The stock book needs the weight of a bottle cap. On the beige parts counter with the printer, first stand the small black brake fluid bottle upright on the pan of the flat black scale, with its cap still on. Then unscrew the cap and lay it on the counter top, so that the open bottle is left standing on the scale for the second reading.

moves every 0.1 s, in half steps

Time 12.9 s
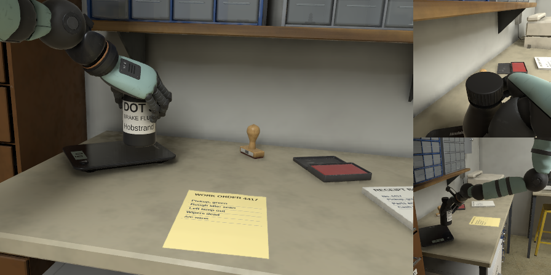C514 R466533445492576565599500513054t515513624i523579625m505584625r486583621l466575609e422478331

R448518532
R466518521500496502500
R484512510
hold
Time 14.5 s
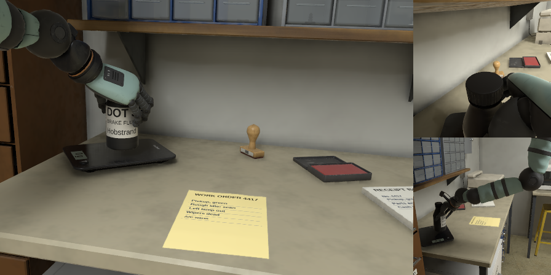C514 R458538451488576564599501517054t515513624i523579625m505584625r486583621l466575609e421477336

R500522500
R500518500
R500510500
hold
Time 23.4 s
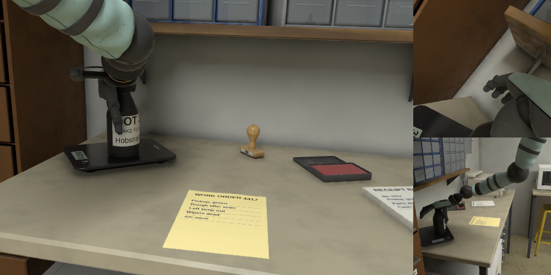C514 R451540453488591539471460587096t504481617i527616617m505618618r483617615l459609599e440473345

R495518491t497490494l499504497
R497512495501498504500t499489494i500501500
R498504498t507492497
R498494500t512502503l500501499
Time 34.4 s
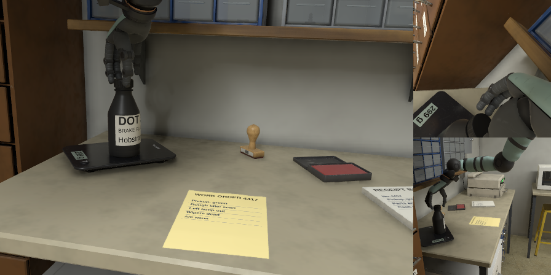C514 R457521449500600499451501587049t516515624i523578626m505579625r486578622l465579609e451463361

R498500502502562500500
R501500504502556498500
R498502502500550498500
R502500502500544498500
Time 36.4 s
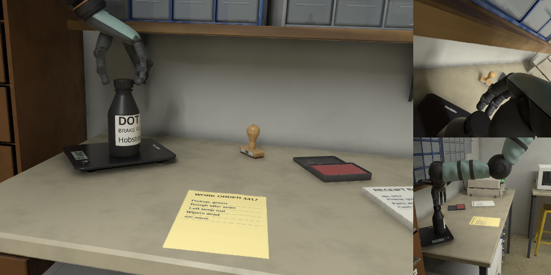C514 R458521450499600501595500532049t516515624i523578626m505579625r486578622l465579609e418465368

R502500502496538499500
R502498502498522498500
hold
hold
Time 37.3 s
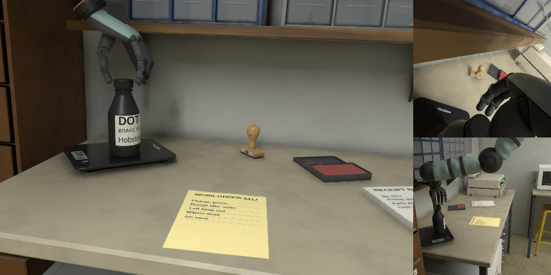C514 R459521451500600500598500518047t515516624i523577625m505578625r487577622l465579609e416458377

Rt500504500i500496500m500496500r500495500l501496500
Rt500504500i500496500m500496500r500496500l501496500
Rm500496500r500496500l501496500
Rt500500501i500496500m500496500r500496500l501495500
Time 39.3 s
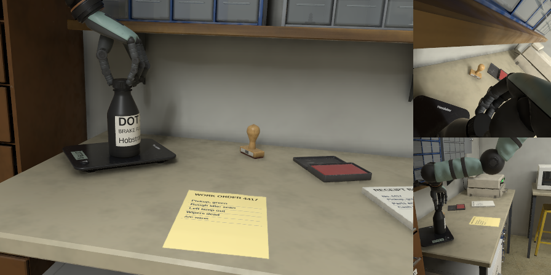C514 R458522450501600500598499519029t515525624i522567624m505571624r488562621l468564609e416460375

R494540477495488503500
R494540475495474503500
R494540473495458503500
R494540473493446503500
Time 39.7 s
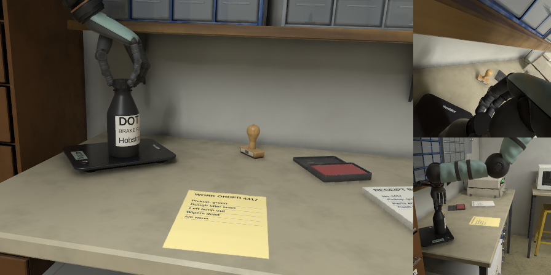C514 R457522450501600501593499536029t516526623i522568625m505572624r488562621l468564609e417465368

R494538473493442503500
R494538473495442503500
R496540475495446503500
R496540475495450503500
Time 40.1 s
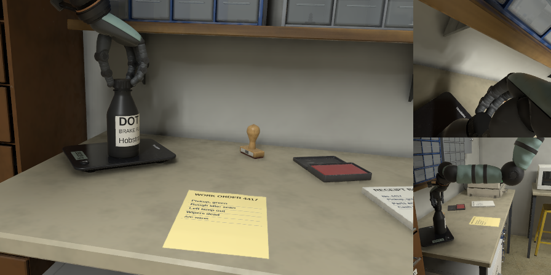C514 R457522450501600500570499571029t516526623i522568624m505572624r488562621l468564609e421472353

R496540475495454503500
R496540475495458503500
R496540475495460503500
R496540475495462503500
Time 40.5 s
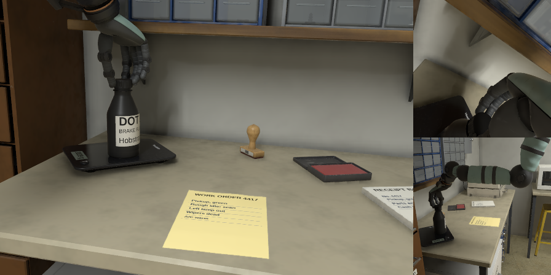C514 R457522449501600501544499590029t516526623i522568624m505572624r488562621l468564609e425475344

R496540477493462505500
R498540477493462505500
R498540477493462503500
R496540477493462503500
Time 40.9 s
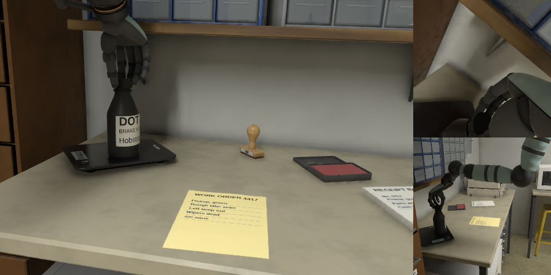C514 R457522449501600501517499599029t516526623i522568624m505572624r488562621l468564609e430475343

R496540477493460505500
R498540477493458505500
R498540477493454505500
R496540477493450503500
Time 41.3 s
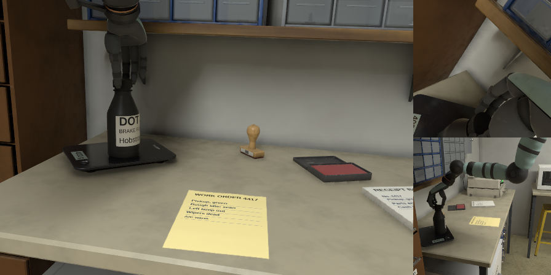C514 R457522448501600501485500599029t516526623i522568624m505572624r488562621l468564609e438472348

R496540477493446503500
R498540477493440505500
R497540479493434505500
R497540479493432503500
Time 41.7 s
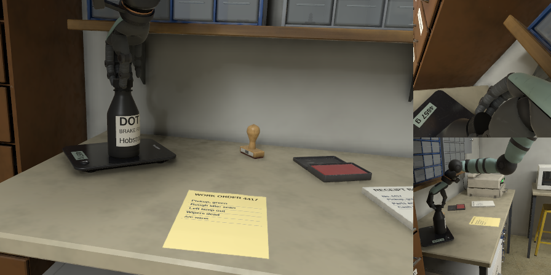C514 R457522448501600501444500583029t516526623i522568624m505572624r488562621l468564609e451464360

R495540479493438503500
R495540479493444503500
R495540479493452503500
R495538479494460501500
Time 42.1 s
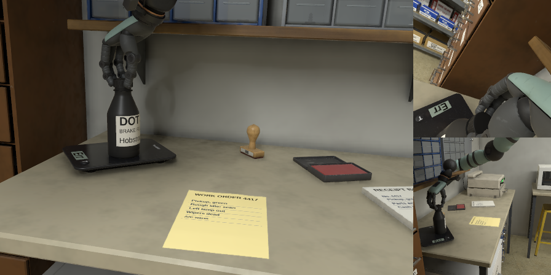C514 R458522448500600501415500553028t518526623i522568624m505571624r488561620l468564609e462448374

R495528483496472501500
R496508489498486500500
R497496495
R496494497
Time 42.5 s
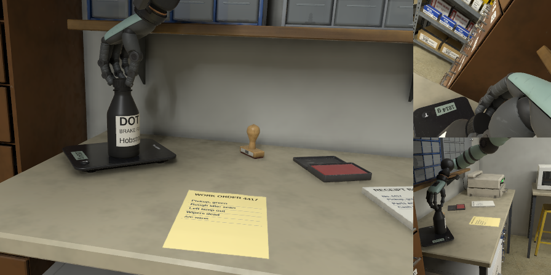C514 R458521447500600500409500542029t516526623i522568625m505573625r488562621l468564609e465441379

R498492498t504538484r500495499
R498488498t504531488i499482495m500487496r500496499
R500486500t503527491i499484496m500488497
R500488500t503527491r500498499
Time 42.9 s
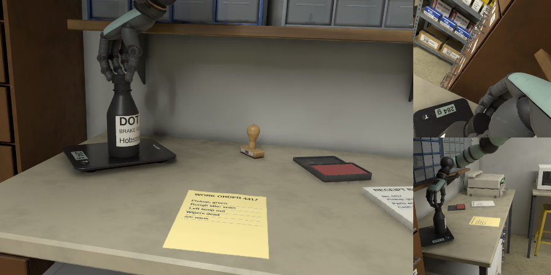C514 R458518447500600500409500542030t516526624i522568625m505573625r488562622l468564609e465441379

R500492500t503527491
hold
hold
hold
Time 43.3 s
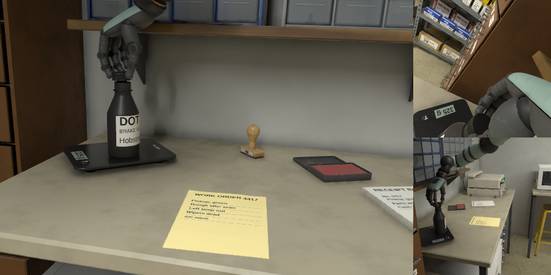C514 R458517447500600500409500542030t516525624i522568625m505572626r488562621l468564609e465441379

hold
hold
Rt504528491r500497499
R500502500
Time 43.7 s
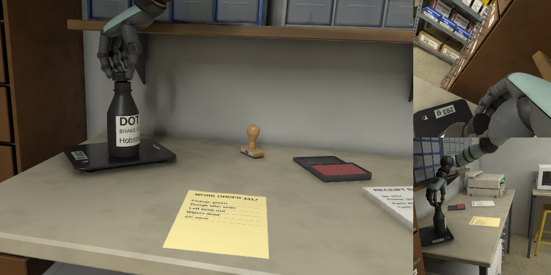C514 R458517447500600500409500542030t516525624i522568625m505572626r488562621l468564609e465441379

hold
hold
hold
R521498495500502500500
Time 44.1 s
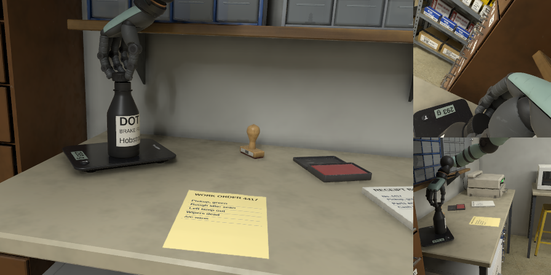C514 R458518447500600500409500542030t518525624i522568625m505572626r488562621l468564609e465441379

R545496487500506500500t503528490r500499500
R566500478500514500500
R574508468500520500500
R576522460500526500500
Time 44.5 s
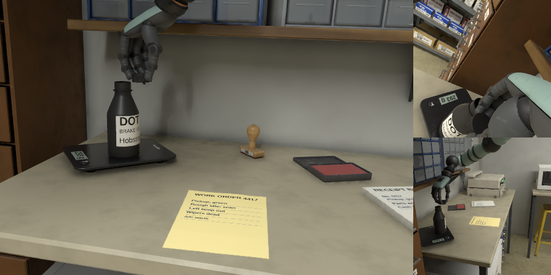C514 R471518443500600500414500550030t518526624i522568625m505572626r488562621l468564609e471441374

R568536454500532500500
R550550453500534500500t503530489i499483495r500499500
R536556455500534500500t503528490i499484495
R520562463500534500500t503530489i499483495m500488496
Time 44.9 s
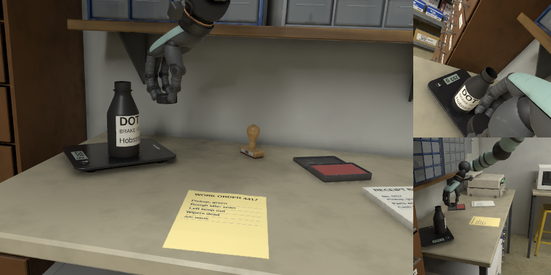C514 R483527433499600500429500570029t518526624i522568625m505572626r488562622l468564609e471451361

R513566468500534498500r500500499
R504568474500534498500t503533487i498481494m500487496
R500570478500534498500t504537484i498479492m500486495r500499499
R498572477500534498500t504538483i498478492m500485495r500496499
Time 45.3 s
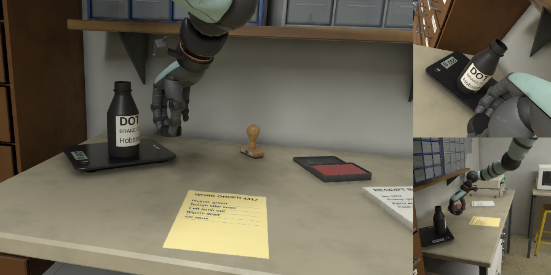C514 R485542426500600499450500586029t518526624i522568625m505572626r488562621l468564609e462463350

R495570479500534498500
R497562483500530498500
R498554488502522498500
R499542492502514498500
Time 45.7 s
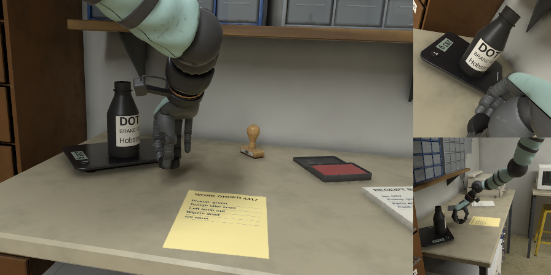C514 R484556422500600500470500595028t519527624i522568625m505572625r488561621l468564609e454469344

R499536494500508500500t503534485i498480493m500486495r500499500
R500528498t502531488i498482494m500487496
R500522500t501526491i499484495m500488496
R498514500r500499500
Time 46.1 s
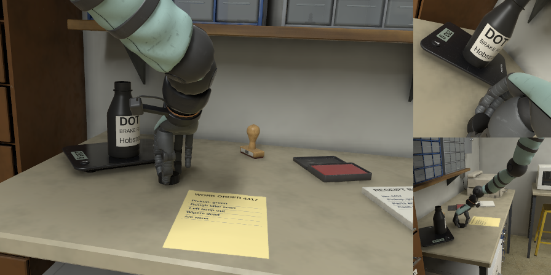C514 R484562422500600500474500596029t519526624i522568625m505572626r488562621l468564609e455468346

R498506500t502529489i499483495
Rt502534486i498482494r500501500
Rt503537484i498480493m500487496
Rt502530489i499484495m500490497
Rt501510498i500495499m500496499r500499500
R498500500t500499500i500501500m500501500
R498484498r500501500l500501500
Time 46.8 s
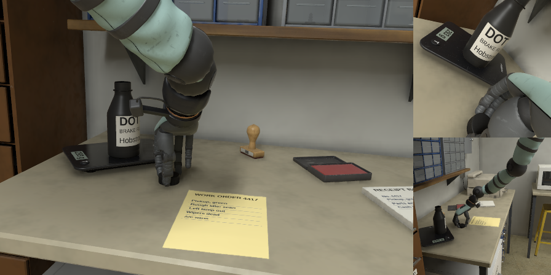C514 R484562422500600500474500596031t519524624i522569625m505572625r488562621l468564609e454468345

R499464496t500500499i500501500m500501500l500502500
R506444489t500500499r500502500
R511432484t500498500i500502500m500503500r500503500l499504500
R514430478t499492500i501507500m500507500r499509500l498508500
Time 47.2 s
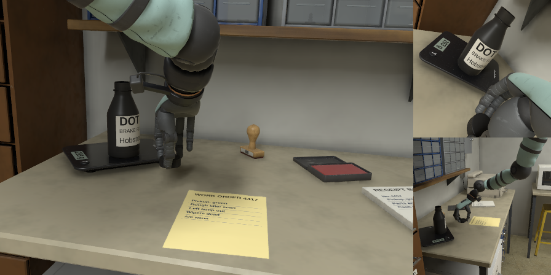C514 R485553420500600500473500596034t518522624i523570625m505574625r488563621l468566609e451471340

R514436478t498490501i501511500m500510500r499515500l497513500
R511452482t498490500i501510500m500509500r499515500l497513500
R508468487t498494500m500505500r499511500
R505484493t498498500m500501500
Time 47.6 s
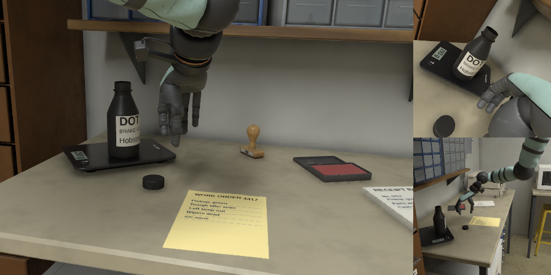C514 R487540415500600500473500596056t516512624i524582625m505584625r486580621l465581610e451472337

Rm500499500
Rm500498500
R500500500
hold
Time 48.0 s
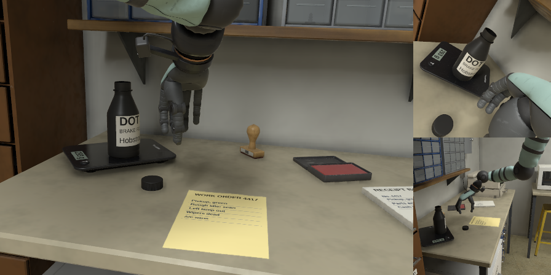C514 R488540415500600500473500596056t515511624i524582625m505583625r486582621l465582610e451472338

hold
hold
hold
hold
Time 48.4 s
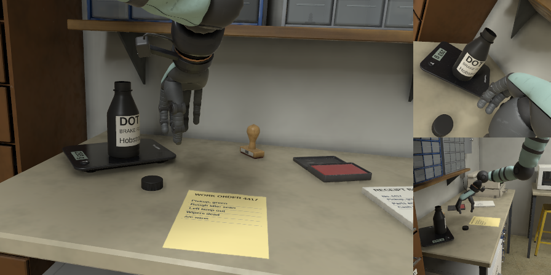C514 R488540415500600500473500596056t515511624i524582625m505583625r486582621l465582610e451472338

done
